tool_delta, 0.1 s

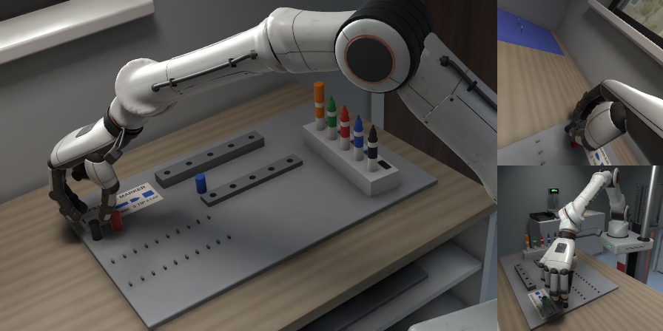R -352 783 1039, -6 100 2, -95 -6 29, 28, tips 21 41 177, 34 91 178, 9 91 178, -14 57 93, -30 55 85. Base. Camera 858, -5 56 82, 100 9 0

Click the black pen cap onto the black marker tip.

R499498509499500500500t500500500r500500500l500500500 B500500500
